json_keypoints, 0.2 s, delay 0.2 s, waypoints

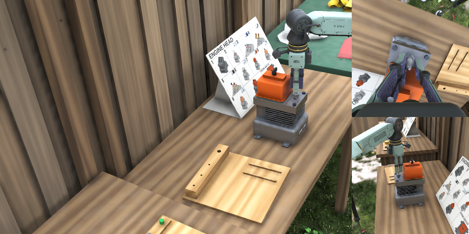R 576 22 219, 0 0 -100, -65 76 0, 17. Base. Camera -441 1065 1088, 73 -39 -56, -53 -84 -11
{"arm": {"points": [576.6, 22.3, 339.4, 588.6, 8.0, 219.4, 564.3, 36.4, 219.4]}, "base": [0.0, 0.0, 0.000]}

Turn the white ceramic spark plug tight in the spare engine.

{"arm": {"points": [576.7, 22.2, 339.4, 595.8, 23.3, 219.4, 557.6, 20.8, 219.4]}, "base": [-0.7, -0.1, 0.000]}
